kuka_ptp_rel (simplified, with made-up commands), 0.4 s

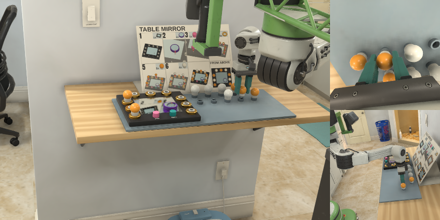R joints 62 93 -101 107 89 -78 45, 836 -156 57, 0 0 -100, 0 100 0, 33. Torso joints 398. Base. Camera -710 668 730, 87 -28 -41, -28 -96 5

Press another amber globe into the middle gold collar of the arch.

PTP_REL {A1 -3.53, A2 4.62, A3 4.72, A4 1.49, A5 5.66, A6 -3.03, A7 4.44}
GRIP(0.9)
SET_torso({t1 -1.0})
